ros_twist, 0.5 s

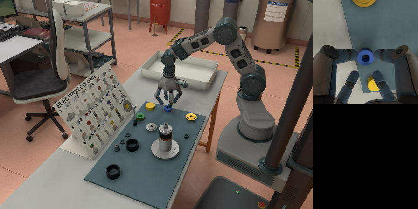R 528 4 71, -1 0 -100, 64 77 0, 50, tips 0 -35 157, 34 0 157, 0 34 157, -35 0 158. Camera -106 949 890, 48 -64 -59, -80 -60 0

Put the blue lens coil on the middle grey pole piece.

twist: {linear: {x: 0.001, y: 0.000, z: -0.029}, angular: {x: 0.00, y: 0.00, z: 0.00}}
gripper: {position: 0.050}
thumb: {thumb_x: 0.000, thumb_y: 0.000, thumb_z: 0.000}
index: {index_x: 0.000, index_y: 0.000, index_z: 0.000}
middle: {middle_x: 0.000, middle_y: 0.000, middle_z: 0.000}
ring: {ring_x: 0.000, ring_y: 0.000, ring_z: 0.000}
